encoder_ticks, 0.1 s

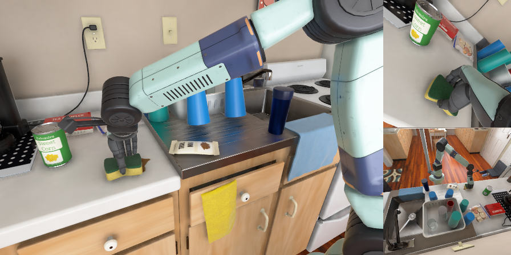R joints 21 24 28 94 -52 49 77, 593 -64 25, 0 0 -100, 71 -70 0, 41, tips 16 14 125, 21 70 126, 4 68 126, -13 65 122, -28 64 109. Camera 251 313 362, 30 -85 -44, -94 -34 0
2288,2318,2366,3122,1452,2605,2927,41,16,14,125,21,70,126,4,68,126,-13,65,122,-28,64,109

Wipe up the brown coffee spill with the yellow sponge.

2298,2270,2368,3186,1466,2586,2937,26,15,21,124,21,67,125,4,66,125,-12,62,122,-27,65,109
